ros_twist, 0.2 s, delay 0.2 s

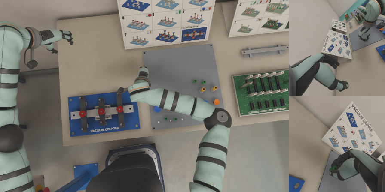R 550 -150 97, 0 0 -100, 94 -34 0, 6, tips 13 29 104, 20 47 106, 6 48 105. L 662 122 296, 0 0 -100, -49 87 0, 50, tips 13 -8 105, 20 -71 106, 5 -71 106. Base. Camera 308 -125 1042, 17 -2 -99, -15 -99 0

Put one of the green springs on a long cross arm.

right_twist: {linear: {x: -0.032, y: 0.228, z: 0.035}, angular: {x: 0.03, y: 0.00, z: 0.28}}
right_gripper: {position: 0.000}
right_thumb: {thumb_x: 0.003, thumb_y: 0.008, thumb_z: -0.002}
right_index: {index_x: 0.000, index_y: 0.000, index_z: 0.000}
right_middle: {middle_x: 0.000, middle_y: 0.000, middle_z: 0.000}
left_twist: {linear: {x: 0.000, y: 0.002, z: 0.000}, angular: {x: 0.00, y: 0.00, z: 0.00}}
left_gripper: {position: 0.050}
left_thumb: {thumb_x: 0.000, thumb_y: 0.000, thumb_z: 0.000}
left_index: {index_x: 0.000, index_y: 0.000, index_z: 0.000}
left_middle: {middle_x: 0.000, middle_y: 0.000, middle_z: 0.000}
cmd_vel: {linear: {x: 0.000, y: 0.000}, angular: {z: 0.00}}
